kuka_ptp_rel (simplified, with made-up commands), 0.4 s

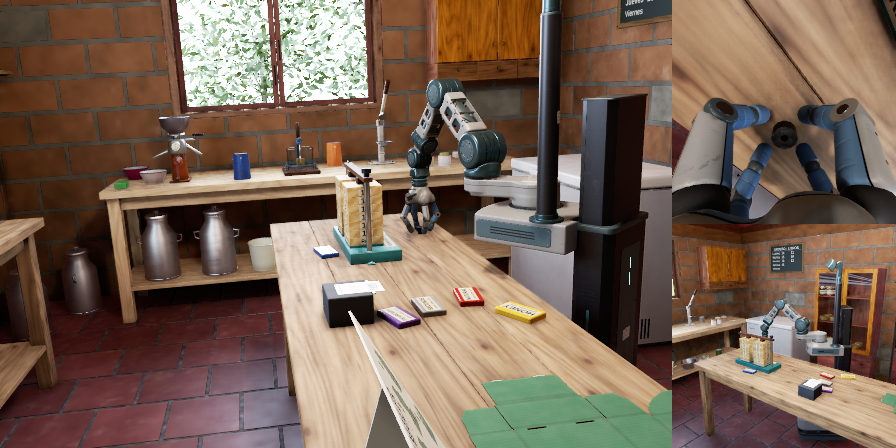R joints -14 34 42 108 0 30 10, 574 -90 25, 0 0 -100, 86 -51 0, 52, tips 0 -36 158, 35 0 158, 0 35 157, -36 0 158. Torso joints 595. Base. Camera -838 1658 567, 71 -66 -22, -69 -72 -5

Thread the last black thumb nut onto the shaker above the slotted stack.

PTP_REL {A1 0.02, A2 -0.02, A3 0.12, A4 -0.08, A5 0.00, A6 -0.04, A7 0.00}
GRIP(32.1)
SET_thumb({thumb_x 0.0, thumb_y 10.8, thumb_z 0.6})
SET_index({index_x -8.9, index_y 0.0, index_z 0.0})
SET_middle({middle_x 0.0, middle_y -8.9, middle_z 0.3})
SET_ring({ring_x 9.8, ring_y 0.0, ring_z 0.1})
